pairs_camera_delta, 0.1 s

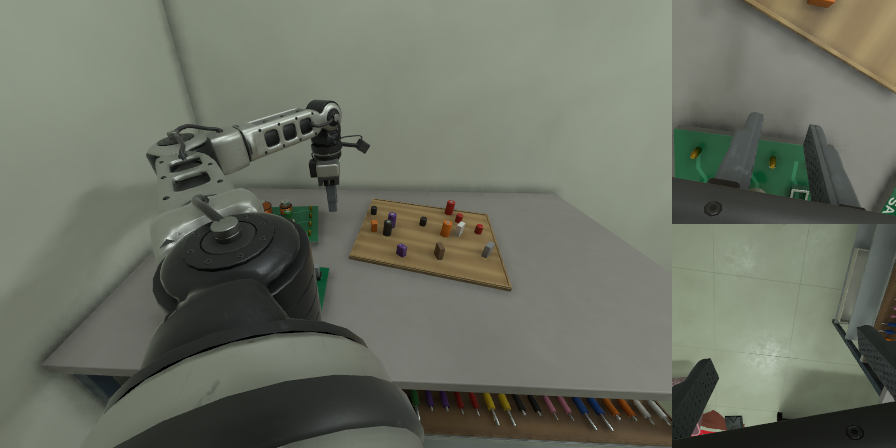R 358 125 -131, 0 83 55, -31 -52 79, 110. L -7 -55 667, 9 83 55, -2 55 -83, 34. Base. Head 72 33. Camera 407, 0 -84 -55

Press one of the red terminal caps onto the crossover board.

R: position x=+0 y=+0 z=+0 | L: position x=+66 y=+2 z=-4 rotation rx=+0.0 ry=+1.5 rz=-3.0
